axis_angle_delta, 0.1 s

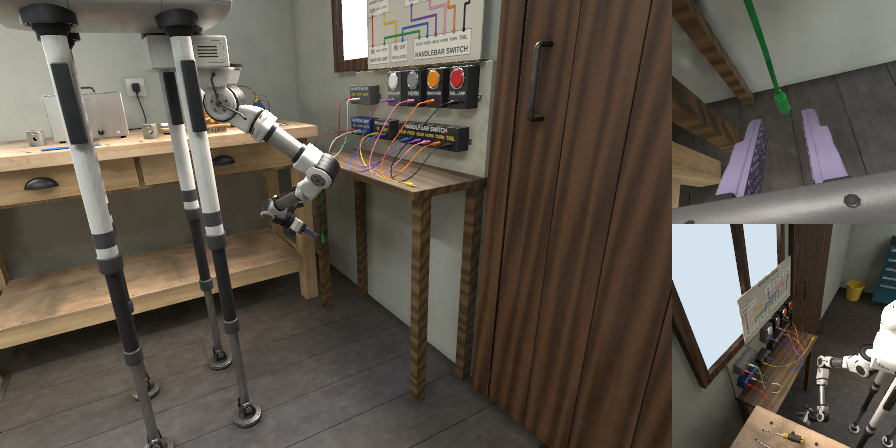R 574 148 468, 78 -4 -63, -6 -100 0, 30. Base. Camera -113 -1271 1061, 46 82 -33, 86 -50 -5

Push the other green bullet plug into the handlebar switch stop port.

position: 0.8 0.0 -0.6; rotation: -0.26 -0.97 0.02 0.3
base: 0.0 0.0 0.0
